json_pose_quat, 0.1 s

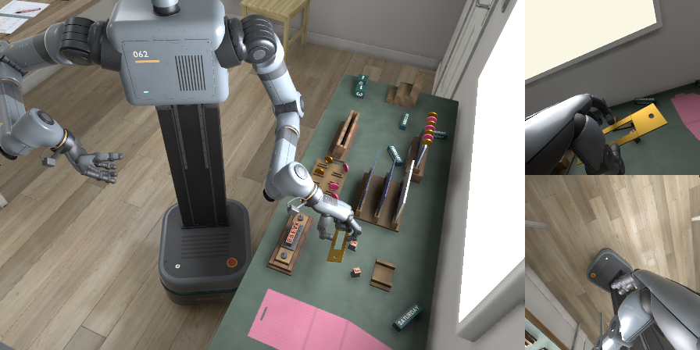R 249 -180 215, -10 91 -39, -20 -41 -89, 96, tips 17 -13 122, 29 106 123, 6 107 125, -18 107 121. L 458 428 107, 35 18 -92, -18 -95 -26, 20, tips 17 -21 108, 26 -69 110, 6 -45 63, -14 -43 56. Base. Camera 1021 149 1009, -67 7 -74, 9 100 2
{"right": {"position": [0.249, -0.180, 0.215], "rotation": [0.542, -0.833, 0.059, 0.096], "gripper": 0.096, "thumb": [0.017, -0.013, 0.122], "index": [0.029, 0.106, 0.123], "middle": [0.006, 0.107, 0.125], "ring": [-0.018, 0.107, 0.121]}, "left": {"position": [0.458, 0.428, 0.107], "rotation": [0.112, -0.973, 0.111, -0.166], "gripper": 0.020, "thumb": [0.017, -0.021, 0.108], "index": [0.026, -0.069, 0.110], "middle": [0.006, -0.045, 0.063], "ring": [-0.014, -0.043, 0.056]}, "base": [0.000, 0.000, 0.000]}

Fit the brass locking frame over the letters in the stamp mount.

{"right": {"position": [0.249, -0.181, 0.215], "rotation": [0.543, -0.832, 0.060, 0.095]}, "left": {"position": [0.458, 0.425, 0.108], "rotation": [0.113, -0.973, 0.110, -0.166], "gripper": 0.005, "thumb": [0.018, -0.029, 0.105], "index": [0.025, -0.061, 0.106], "ring": [-0.013, -0.043, 0.056]}, "base": [0.000, 0.000, -0.079]}
